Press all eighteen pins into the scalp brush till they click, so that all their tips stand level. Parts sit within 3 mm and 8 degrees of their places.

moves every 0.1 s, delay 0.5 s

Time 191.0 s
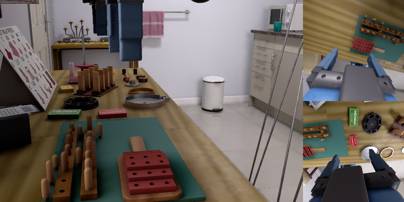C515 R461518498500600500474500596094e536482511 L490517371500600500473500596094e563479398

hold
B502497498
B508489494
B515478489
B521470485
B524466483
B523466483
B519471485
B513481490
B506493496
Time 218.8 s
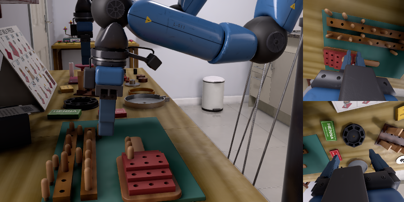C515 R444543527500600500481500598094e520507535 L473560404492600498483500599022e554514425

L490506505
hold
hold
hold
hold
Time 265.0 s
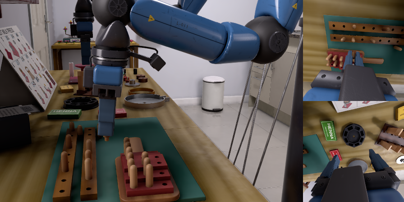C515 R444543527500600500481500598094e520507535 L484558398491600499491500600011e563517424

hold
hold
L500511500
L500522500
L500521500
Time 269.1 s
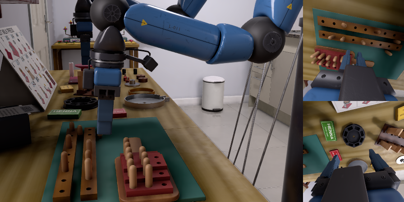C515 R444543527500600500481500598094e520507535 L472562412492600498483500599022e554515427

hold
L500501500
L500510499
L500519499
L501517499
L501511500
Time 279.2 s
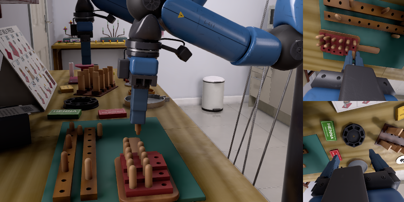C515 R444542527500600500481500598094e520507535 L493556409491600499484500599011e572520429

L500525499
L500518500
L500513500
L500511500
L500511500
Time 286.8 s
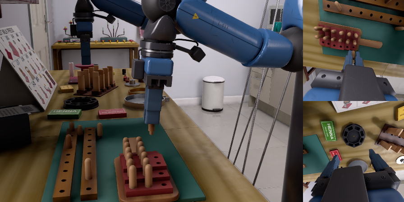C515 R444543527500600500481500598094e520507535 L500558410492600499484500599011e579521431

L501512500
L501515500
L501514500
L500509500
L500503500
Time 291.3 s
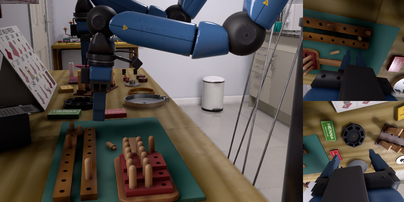C515 R444543527500600500481500598094e520507535 L467566445492600499484500599022e551513438

L504501493500514491500
L504501493499514491500
L504501493499514491500
L505501493499513491500
L504501493498513492500
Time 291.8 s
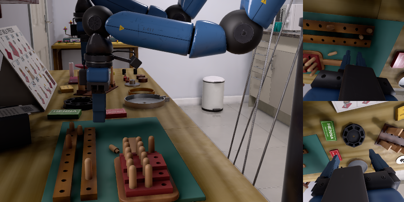C515 R444542527500600500481500598094e520507535 L468566443500600500497500600025e547511437

L504501492498514492500
L505501493497514491500
L504501493496513492500
L504501493497513492500
L504501493496514492500
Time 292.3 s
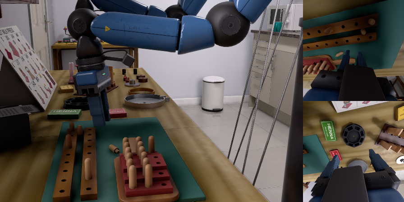C515 R444543527500600500481500598094e520507535 L470567438517599496524500597025e540507437

L504501493495514493500
L504501493495513493500
L505501492495513493500
L504501492495514493500
L504501493494514493500
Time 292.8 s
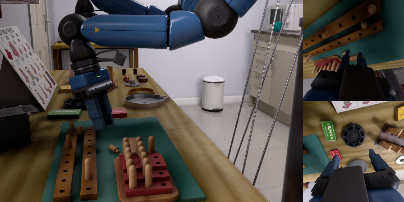C515 R444543527500600500481500598094e520507535 L473568434530594484549500587025e534503438

L504501493493513494500
L504501493493514495500
L504501493493514495500
L504501494494512495500
L503501496496507497500
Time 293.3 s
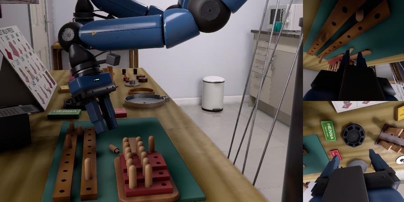C515 R444543527500600500481500598094e520507535 L475569430536587466570499572025e531500441

hold
L500500500500501500500
L500499500
hold
hold
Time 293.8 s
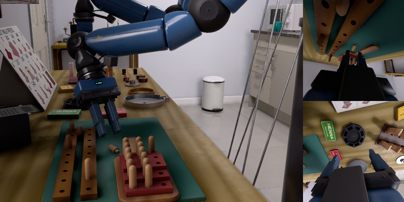C515 R444543527500600500481500598094e520507535 L477569427534579449584500555025e533501444

L504506493497500498500
L508512488494500496500
L506512491
L502509497498500500500
L500507500
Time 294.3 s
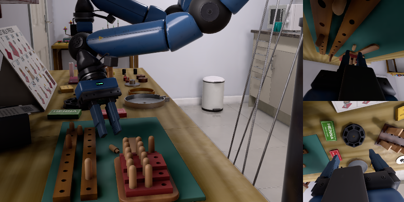C515 R444543527500600500481500598094e520507535 L477570426534578448584500554025e533501444

L500506501500500500500
L501504501
hold
L500500500
L500500500500500500475
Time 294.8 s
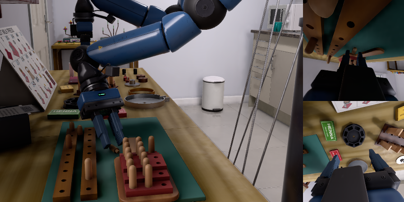C515 R444543527500600500481500598094e520507535 L479575423536574443584500554025e530498444

hold
L500499500
hold
hold
hold
L500498500
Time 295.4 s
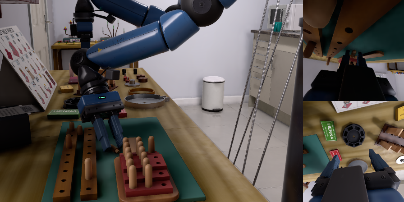C515 R444543527500600500481500598094e520507535 L479576423536574444584500554025e528497445

L500491500
L499484500501500501500
L497487498506500504500
L494495496512501507500
L492499495514501508500
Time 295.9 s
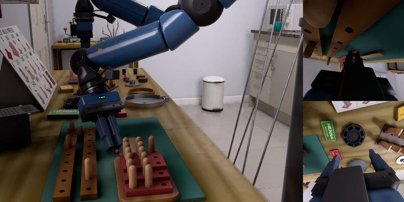C515 R444543527500600500481500598094e520507535 L479576423536574444584500554011e529498444

L491499495514501509500
L491499495514502509500
L491499496514502509500
L492498496514501508500
L491498496515501508500
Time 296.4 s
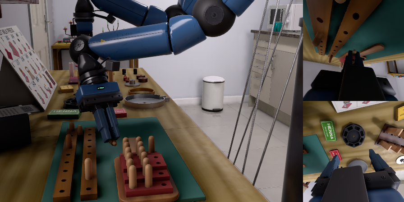C515 R444543527500600500481500598094e520507535 L476571422528585455585500553011e538505440

L491499496515502509500
L491499496515502509500
L492499496515501508500
L492499496514501508500
L491499496514501508500
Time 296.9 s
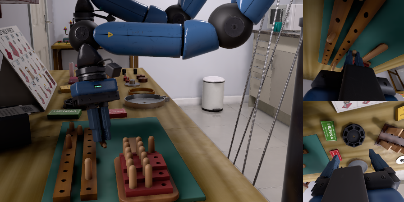C515 R444543527500600500481500598094e520507535 L472570420514596478586500551011e544510433

L491498496515501508500
L491498496515501508500
L491499496515501508500
L491499496515502508500
L491498496515502508500
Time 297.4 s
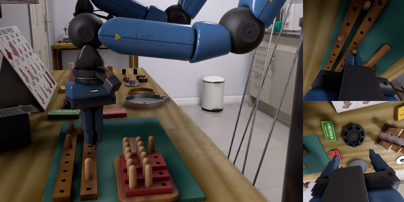C515 R444543527500600500481500598094e520507535 L467570418497600506588500548011e548511426

L492498496515501508500
L492499496515501508500
L491499496515501508500
L491498495515501507500
L492499495515501507500
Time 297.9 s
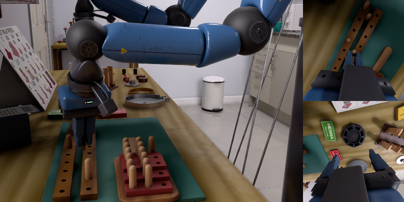C515 R444543527500600500481500598094e520507535 L462569416483592534589500546011e548510419

L492499496514501507500
L495499498508501504500
hold
L501499500500500500500
hold
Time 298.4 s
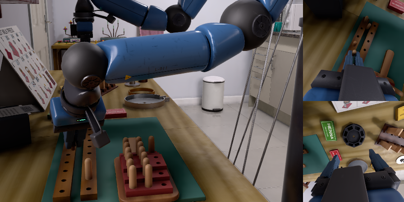C515 R444543527500600500481500598094e520507535 L457569413471575560590500544011e543506411

hold
L500503500
L501506501
L501507501
L501508500
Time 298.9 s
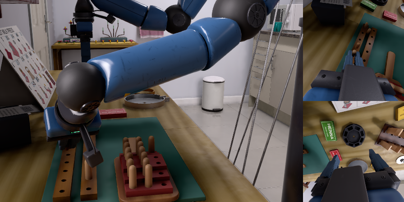C515 R444543527500600500481500598094e520507535 L455569412468567567590500543011e541503408

L500507500
L500506500
L500503500
hold
hold
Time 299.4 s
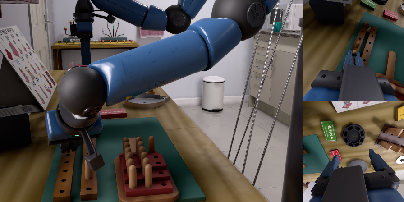C515 R444543527500600500481500598094e520507535 L455572412468567567590500543011e539502407

L501501500500500500510
L501501500500500500509
hold
hold
hold
hold
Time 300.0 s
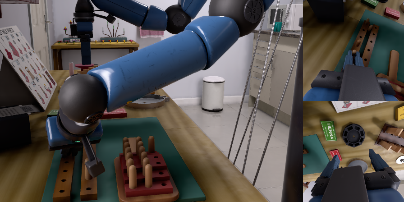C515 R444543527500600500481500598094e520507535 L455573412468567567590500543011e539501407

L500495500
L499485500
L499477500
L501474501
L501480501498497499503
L500492501496491497500
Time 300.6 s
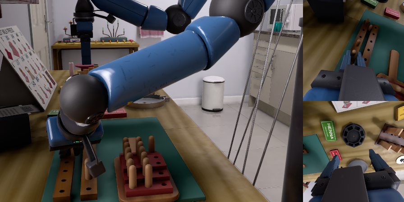C515 R444543527500600500481500598094e520507535 L456573412468567567590500543020e539502407

L500499501494487497500
L500500500493486496500
L500500500494486495500
L499500500494486495500
L499500500494486495500
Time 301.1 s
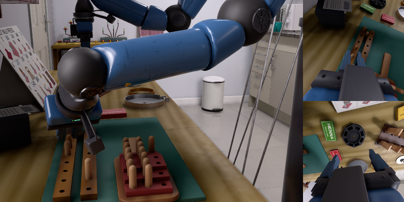C515 R444543527500600500481500598094e520507535 L455562412466569564589500546020e546507411

L500501501494487495500
L500501500495487495500
L500500500495486494500
L499500500495486493500
L500501501496486493500
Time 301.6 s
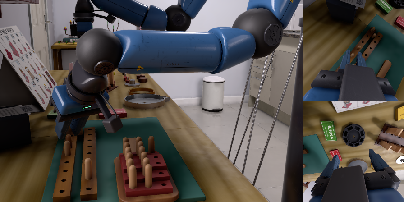C515 R444543527500600500481500598094e520507535 L455563412458579545573500568023e553513418

L500500501496486493500
L500501500496486493500
L499500500497487493500
L500500501497487492500
L500500501497486492500
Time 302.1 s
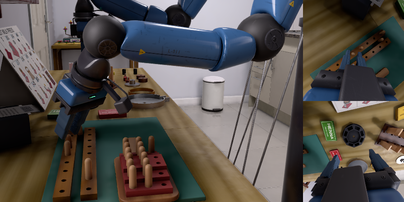C515 R444543527500600500481500598094e520507535 L455563413459587525552500585023e555514423

L500500500498486492500
L500501500499486492500
L499500500499486492500
L500500501499486492500
L500500500500487492500
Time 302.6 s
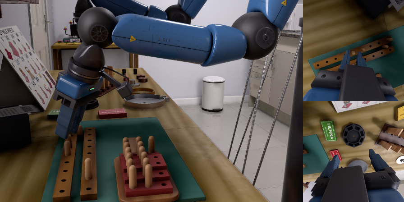C515 R444543527500600500481500598094e520507535 L455563413468595508525500597023e551513425

L500501500500487492500
L499500501500486492500
L500500501501489494500
L500499500501495497500
hold
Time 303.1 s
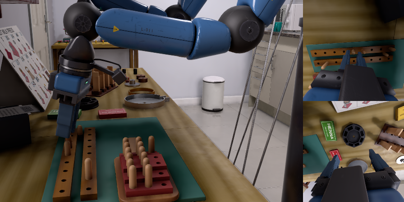C515 R444543527500600500481500598094e520507535 L455564413483598500498500600023e544509426

hold
L501500500
hold
L500502500
L501512500
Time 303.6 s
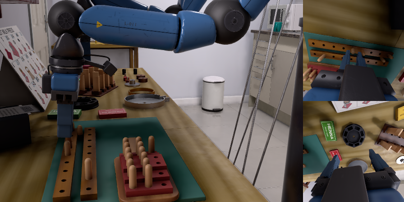C515 R444543527500600500481500598094e520507535 L454564413491600499483500599023e538506426

L502522500
L502520500
L501512500
L500505500
hold
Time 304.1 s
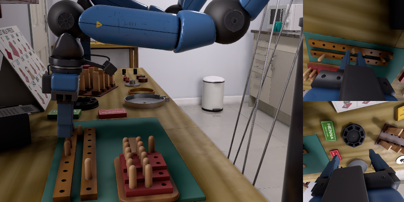C515 R444543527500600500481500598094e520507535 L454565413491600499483500599023e538506426

hold
L500500500500500500477
hold
hold
L501499500
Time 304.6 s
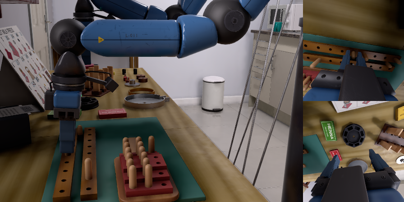C515 R444543527500600500481500598094e520507535 L455573413491600499483500599023e538506426

hold
hold
L500498500
L501488500
L504477499
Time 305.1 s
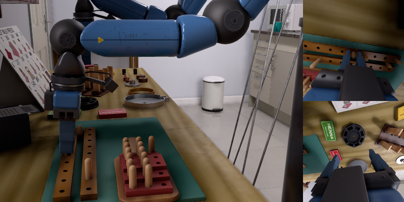C515 R444543527500600500481500598094e520507535 L455572413491600499483500599011e538506426

L517473497
L531474494
L542480491
L547486490
L549491490
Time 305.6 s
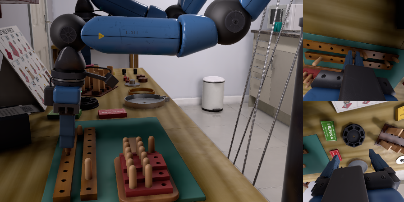C515 R444543527500600500481500598094e520507535 L456566413491600499483500599011e540507426

L550494490
L549497490
L547500491
L538502493
L527503494
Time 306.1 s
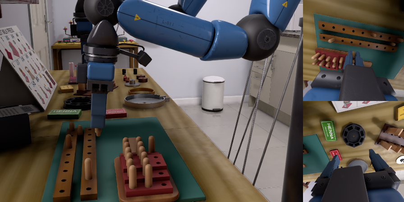C515 R444543527500600500481500598094e520507535 L481557408491600499483500599011e559516427

L514502496
hold
hold
hold
hold
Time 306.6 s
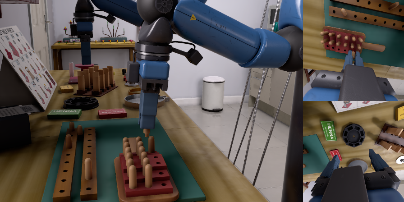C515 R444542527500600500481500598094e520507535 L500557404491600499483500599011e578521430

L500510500
L500519500
L500520500
L500517500
L500514500
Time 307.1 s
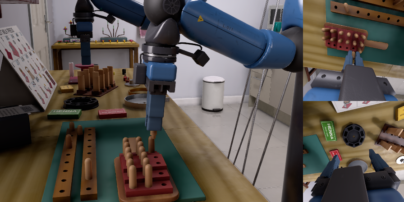C515 R444543527500600500481500598094e520507535 L501558404491600499483500599011e578521430

L500511500
L501512500
L501514500
L501512500
L500509500
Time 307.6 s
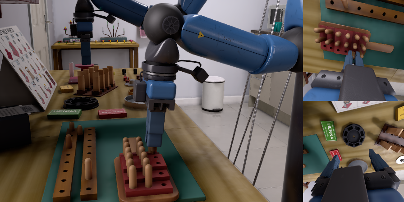C515 R444543527500600500481500598094e520507535 L501567404491600499483500599011e580522430

L500503500
L500498499
L500496499
hold
L500497500
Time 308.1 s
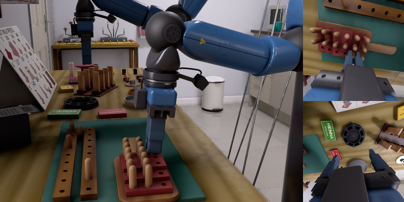C515 R445542527500600500481500598094e520507535 L501569404491600498483500599011e581522431

hold
hold
hold
L500501501
L500503501500500500510
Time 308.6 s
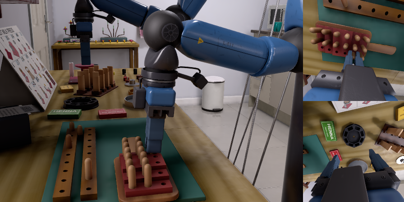C515 R444542527500600500481500598094e520507535 L501568404492600499483500599011e580522430

L501503500500500500505
hold
hold
hold
hold
